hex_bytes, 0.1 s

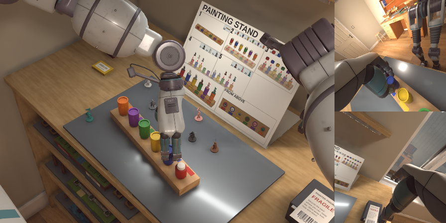R 325 595 622, 9 99 9, 82 -12 56, 119, tips 21 -14 152, 30 130 154, 6 130 155. L 4 900 781, 1 100 0, -17 0 99, 22, tips 22 -37 153, 34 -81 154, 8 -79 154. Camera 997, 0 70 72, 100 0 0

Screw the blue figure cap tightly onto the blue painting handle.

80280080080080080000080080080080080080080080080080180580580A7F9ABBF01800800800800800800800800800
